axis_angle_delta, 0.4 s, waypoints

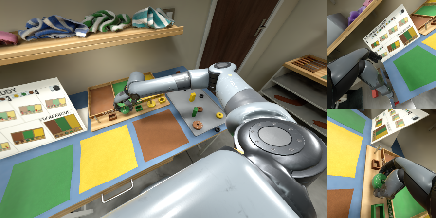R 582 -2 878, 0 1 -100, 47 88 1, 49, tips 16 14 124, 26 78 125, 6 80 125, -14 43 57. L 321 567 1106, 1 0 -100, -100 1 -1, 96, tips 17 13 122, 29 -106 123, 6 -107 125, -18 -107 121. Base. Head -26 52. Camera 118 -33 1391, 56 -27 -78, -44 -90 0

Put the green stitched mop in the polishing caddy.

right position: 0.1 0.0 -1.0; rotation: 0.20 -0.96 -0.19 0.1; gripper: 3.4; thumb: 0.3 1.9 -0.3; index: -0.1 -0.9 -0.1; middle: 0.0 -1.0 -0.2; ring: 0.0 0.0 0.0
base: 0.0 0.0 0.0
head: 0.2 -0.1
